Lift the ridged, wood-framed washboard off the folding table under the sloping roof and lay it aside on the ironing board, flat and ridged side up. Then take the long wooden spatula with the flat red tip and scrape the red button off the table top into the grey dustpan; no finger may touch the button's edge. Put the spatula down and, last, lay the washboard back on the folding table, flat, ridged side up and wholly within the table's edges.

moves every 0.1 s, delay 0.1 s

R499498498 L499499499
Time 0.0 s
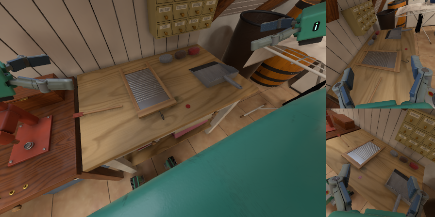C555 R571537343432551552559496581116e644577281 L435542308558540571576504435116e358489205 E474555

B499496500
B496487500
R501499499 L501498498 B492473499
B488459499
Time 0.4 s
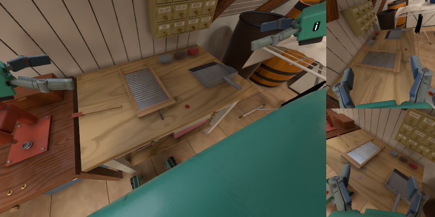C555 R571536343432552552559495581116e645577281 L436542308559539571576503435116e359489206 E474555

B485448499
B483442499
B481438498
B481439498
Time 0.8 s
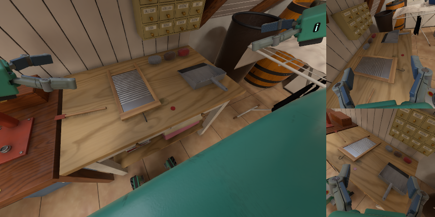C555 R572537344432551552559496581116e642578280 L437542309559540571576504435116e357488206 E474555

B482442499
B485449499
B487458499
B491470499
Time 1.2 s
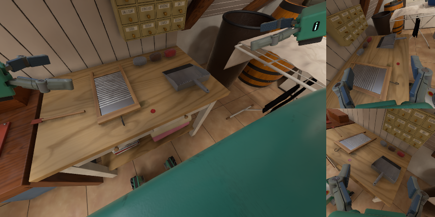C555 R570537343431551552559496581116e641577280 L435542308558540571576504435116e355489204 E474555

B495483499
hold
hold
hold
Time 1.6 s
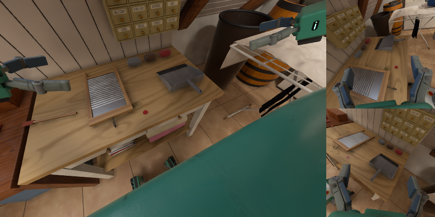C556 R568537342431551552558496581116e642576281 L433542307558540571576504435116e355490202 E474555

hold
hold
hold
hold
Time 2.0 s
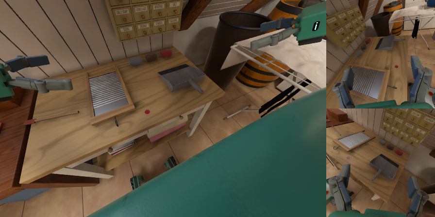C555 R570537343432551552559496581116e645576281 L435542308559539571576504435116e358489204 E474555

hold
hold
hold
E509500
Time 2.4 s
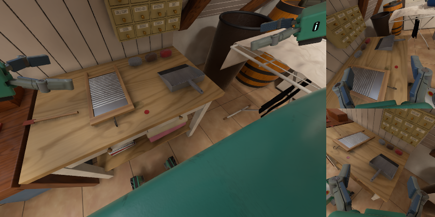C555 R570537343432551552559496581116e644577281 L435542308558540571576504435116e358489205 E474555

E533500
E564500
E588499
E593499
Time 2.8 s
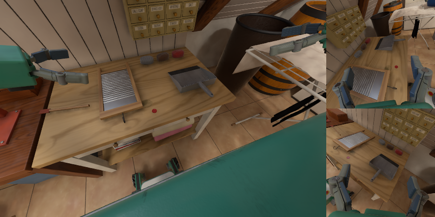C555 R586537332440551562570496571116e650577259 L447542316568540561566504425116e356489226 E482555

E574499
hold
hold
hold
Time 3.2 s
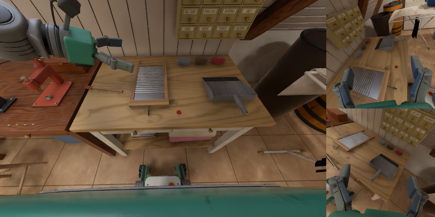C555 R611537302461551576588496548116e651577214 L474542328583540539541504409116e360489268 E499555

hold
hold
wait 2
R496501502498500498500 L498503503499498499500
R491504505496500496500e509480498 L497509508498495499500
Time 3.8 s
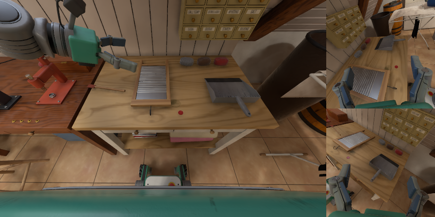C555 R612537301462551577588496547116e651577212 L475542328584540538540504408116e361489270 E500555

R484508510492500492500e516463501 L494517516496490498500
R479511514489500489500e520452512 L492523522494486497460
R475513518488500487500 L490528527493483497460
R473515519488500486480 L489530530493482498460
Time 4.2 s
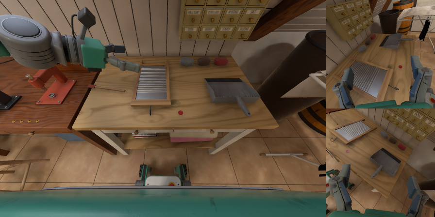C555 R606542306469565569587491548116e656564214 L473550336578540548553496415116e361492275 E500555

R472515519489499485500 L489531530494482499460
R472515519490499484460 L489531530495481500460
R470516522492500484460 L489532531495481502474
R467518524493501485460 L489532531496481502500
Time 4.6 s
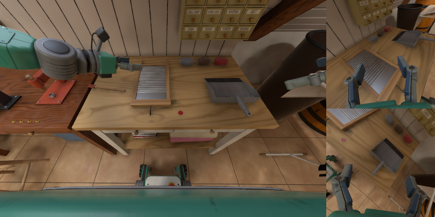C555 R594549314484580558584480551101e662539229 L469564349564544563573489433072e366497283 E500555

R464519526495501488461 L489533531496481503500e528505527
R461520528497501490500 L488533530496481504500e531504527
R460521529500502494500 L489531530497481504500e534505527
R459521530501504497500 L489531529498481505500e535509527
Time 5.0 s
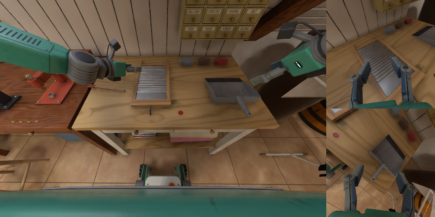C555 R580558326500585552581469551076e655512253 L465578362544551574589489455050e376499294 E500555

R459521530503505500500 L490530528498481505500e537511526
R459520530504505502500 L490528527498481505500
R460521529505506504500e462498549 L490528526498481505500
R459520530506507506500e462505546 L491528525498482505500
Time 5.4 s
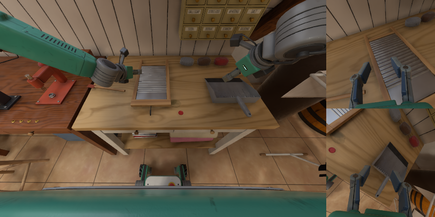C555 R563567338504584555584467544050e639500276 L461591374519555581598494480050e390503304 E500555

R459520530506507507500e462510543 L493528523499486505500
R460520531507507507500 L494527520500489504500
R460520531508508508500 L496524515500494502500
R459520531508508509500 L498519509
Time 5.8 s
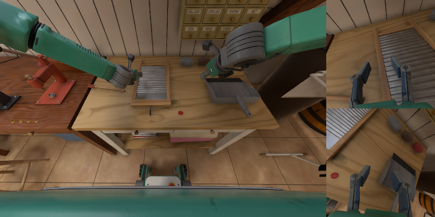C555 R547577351503579561590472532050e623503294 L458603383500557582600500499050e403511311 E500555

R459520530508508509500 L499510505
R460520530509508509500 L499503501
R460520531510509510500
R460520532510509511500
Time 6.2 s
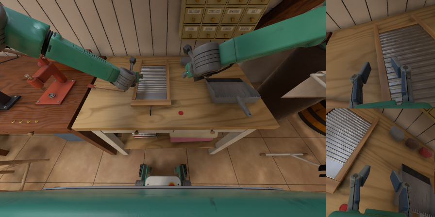C555 R530587363502573569596480519050e607511307 L458608385500557582600500500050e405516313 E500555

R461520531511508511500
R462520531511508511500
R467521529510507510500
R473522527508506508500
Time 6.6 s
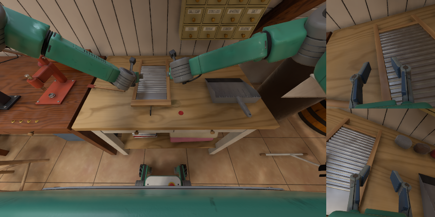C555 R514596376500563578600493505050e590524315 L458608385500557582600500500050e405516312 E500555

R484523522506504506500
R493521516
R500514510
R503506506 L501498499
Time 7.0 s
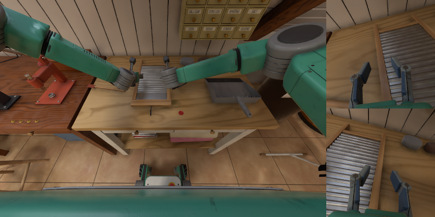C555 R507606384500558581600499500050e580536317 L458608385500557582600500500050e405516312 E500555

R503501502
hold
hold
hold
hold
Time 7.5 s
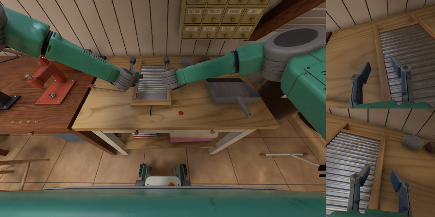C555 R508607385500558582600500500050e580538317 L458608385500557582600500500050e405516312 E500555

hold
R502497499 L502497499
L502497498
R502497499
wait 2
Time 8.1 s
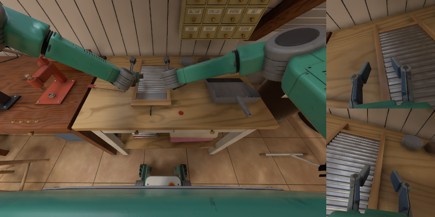C555 R508607385500558582600500500050e580537317 L459607385500557582600500500050e405515312 E500555

hold
R500502502 L500501502500499500500
R499506505 L499506505
R499512507500499500500 L499511506
R499514507 L499514506500499500500
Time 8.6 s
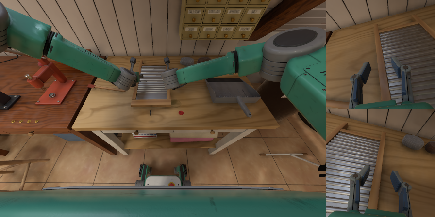C555 R508608387500558582600500500050e579538317 L458609386500557582600500501050e406517313 E500555

R500511504 L500511503
R500507501 L500507501
L500502499
R500500499
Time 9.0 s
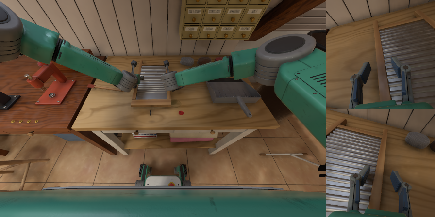C555 R507614389499558582600500501050e577542317 L458614388499557582600500501050e407521314 E500555

hold
hold
hold
R501500499 L500501499
R501503499 L500503499
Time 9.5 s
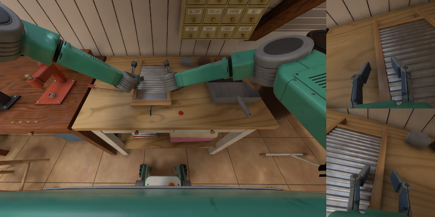C555 R507614389499558582600500501050e577542317 L458614388499557582600500501050e407522314 E500555

R501505499 L500505499
R500505499 L501504499
R501505499 L501505499
R501507499 L501507499
